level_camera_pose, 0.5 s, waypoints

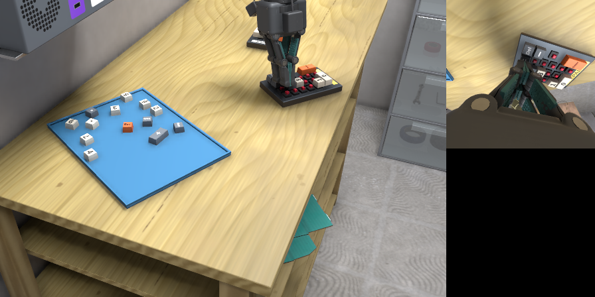R 124 486 871, 9 97 -21, 90 1 44, 0. Camera 539, 1 61 79, 100 -1 0
R531621468509597479590501544000

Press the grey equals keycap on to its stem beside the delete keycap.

R531620468511597477590501544000
